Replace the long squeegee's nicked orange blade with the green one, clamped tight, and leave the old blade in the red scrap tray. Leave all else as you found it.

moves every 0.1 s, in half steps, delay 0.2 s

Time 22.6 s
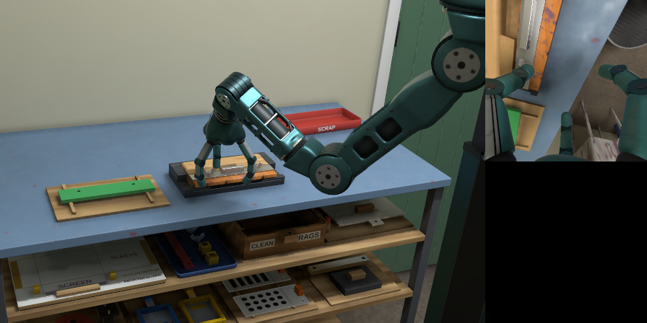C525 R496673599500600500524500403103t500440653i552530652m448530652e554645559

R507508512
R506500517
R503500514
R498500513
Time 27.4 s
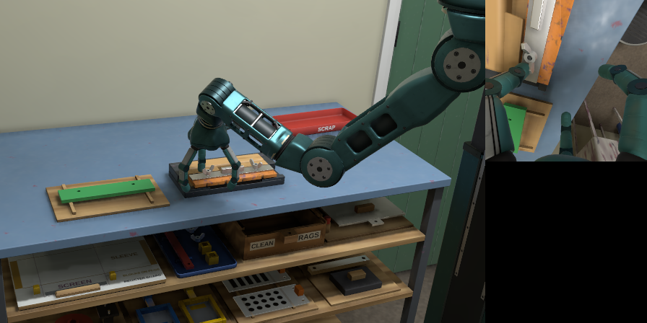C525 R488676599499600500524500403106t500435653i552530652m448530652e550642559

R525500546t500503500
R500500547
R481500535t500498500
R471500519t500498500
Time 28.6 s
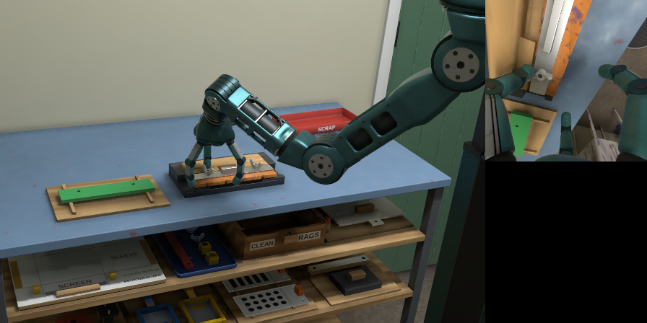C525 R490676606500600500524500403103t500440653i552530652m448530652e551641563

R499500509t500502499i497499500m502499500
R495500517t500508499i493496500m507496500
R494500524t500512500i489494500m511494500
R493500528i489494500m511494500
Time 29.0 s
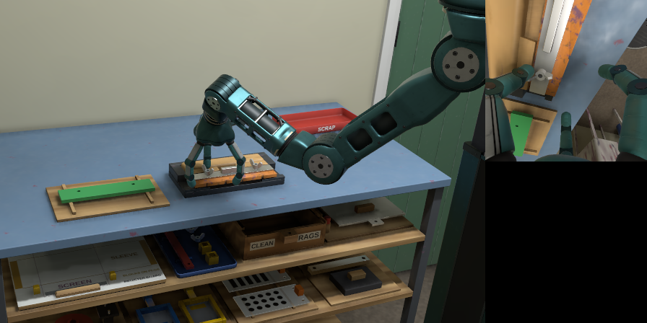C525 R490676607500600500524500403102t500441653i552530652m448530652e551641563

R494500530t500508500i489494500m511494500
R493502528t500510500i490494500m510494500
R494504524t500511500i490494500m510494500
R494504519t500512500i490494500m510494500
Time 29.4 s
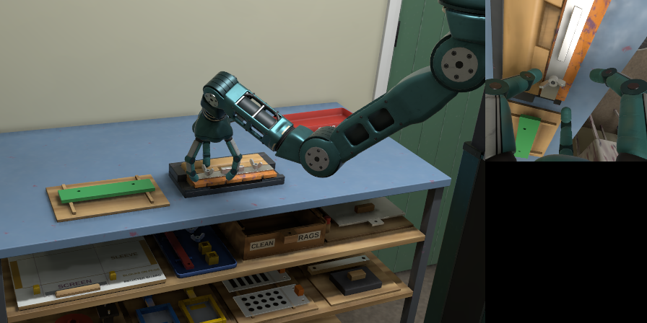C525 R489676612500600500524500403078t500452652i541524652m459524652e549638566

R495504515t500512500i490494500m510494500
R498506507t500512500i490494500m510494500
R499504503t500512500i490494500m510494500
R500504500t500512500i490494500m510494500
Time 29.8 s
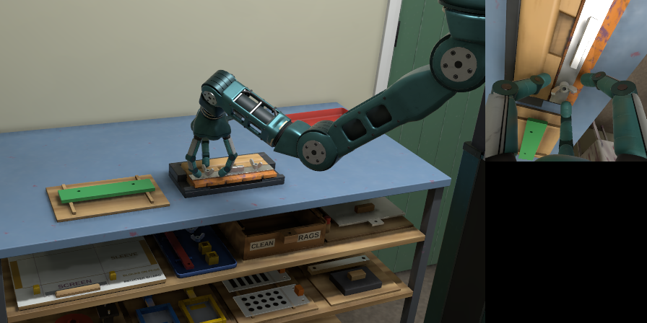C525 R488677617500600500524500403047t500468652i527516652m473516652e548636568

R500502500t500512500i490494500m510494500
Rt500502499i498499499m502499499
Rt500504498i493496497m506496497
hold
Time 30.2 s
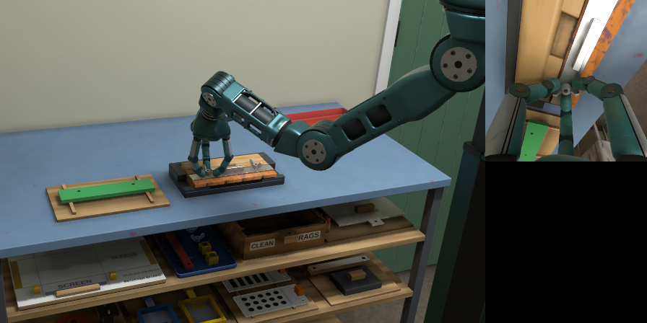C525 R488678617500600500524500403018t500483653i516509653m484509653e548636569

Rt500503499i496498498m504498498
Rt500503499i497498498m505497498
Rt500504498i495497497m506496497
R500498500
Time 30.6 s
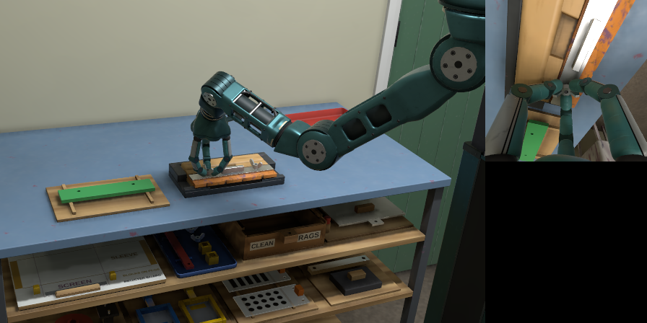C525 R488678617500600500524500403013t500485651i512507651m486508652e548636569

R500496500
R499492498m507496497
R500488500i495497498
R500484500i496498498m506496497
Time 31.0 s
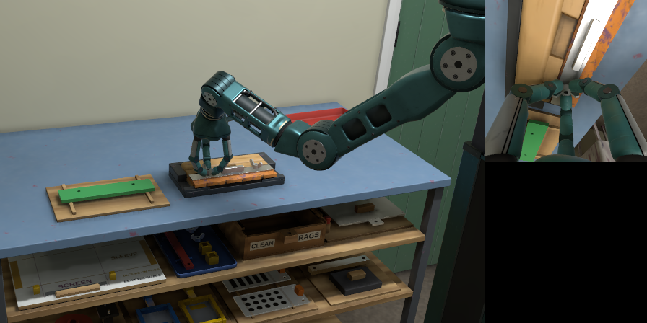C525 R488678617500600500524500403012t500486651i512507651m486508652e548636569

R500482500
R500486500
hold
hold
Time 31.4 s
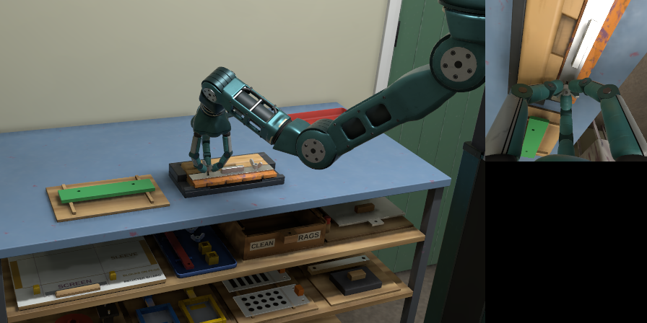C525 R488675617499600500524500403012t500486651i511507651m486508652e548636569

hold
R493502515
R486502533
R481502547
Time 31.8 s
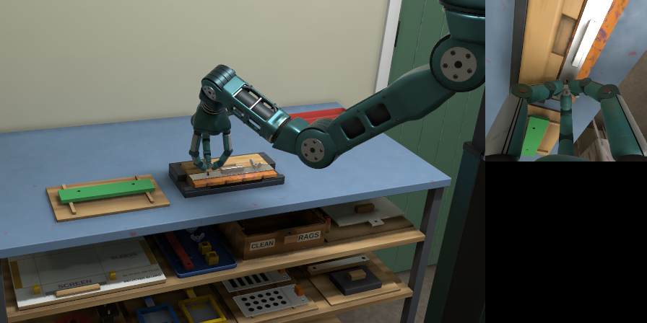C525 R488674617500600500524500403012t500486651i511507651m486508652e548635569

R481502552
R483502547
R486502537500500500500i495497498m508495496
R492508524i496498498m507496496
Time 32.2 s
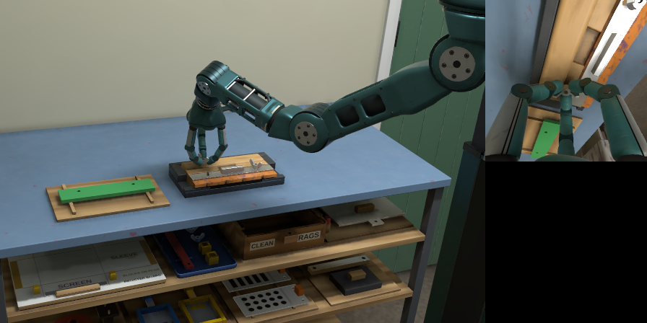C525 R484675627500600500524500403012t500486651i511507651m486508652e544629574

R495512510t500502499i497498498m505497497
R499512503t500501500i499499500m502499500
R498506501t500499500i501500500m499500500
Ri501501500m499501500
